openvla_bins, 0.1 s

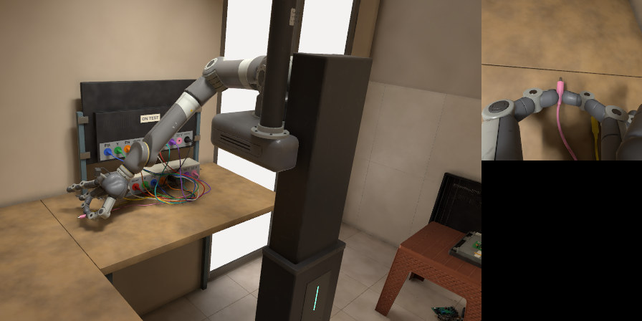R -525 183 1260, -66 74 -15, -63 -43 64, 4, tips 0 -17 159, 30 126 155, 0 10 161, -30 123 158. Base. Camera 675, 8 -94 -33

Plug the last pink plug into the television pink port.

140 114 123 127 133 130 0 128 128 128 128 128 128 128 128 128 128 128 128 128 128 128
